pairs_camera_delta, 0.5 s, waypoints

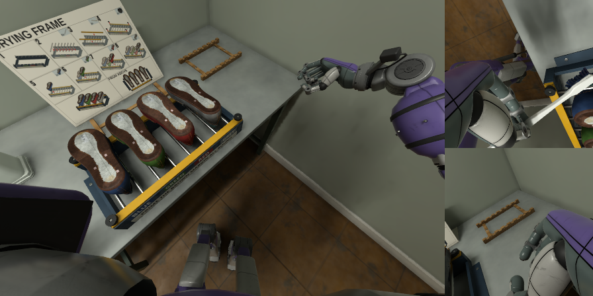R 228 -193 483, -82 30 49, -2 -87 50, 13, tips 17 27 107, 17 67 108, 6 44 74, -10 40 66. L -362 169 241, 67 -50 55, -17 -83 -54, 0, tips 16 -38 124, 20 -52 125, 5 -52 124, -13 -50 120. Base. Head 6 63. Camera 535, 0 -45 -89

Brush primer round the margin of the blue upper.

R: position x=+0 y=+0 z=+0 thumb thumb_x=+0 thumb_y=+0 thumb_z=+0 index index_x=+0 index_y=+0 index_z=+0 middle middle_x=+0 middle_y=+0 middle_z=+0 ring ring_x=+0 ring_y=+0 ring_z=+0 | L: thumb thumb_x=+2 thumb_y=-35 thumb_z=-18 index index_x=-1 index_y=+22 index_z=-12 middle middle_x=-1 middle_y=+9 middle_z=-5 ring ring_x=+1 ring_y=+3 ring_z=-1 | base forward=-41 left=+68 turn_left=+0.1 | head pan=+0.0 tilt=-0.1
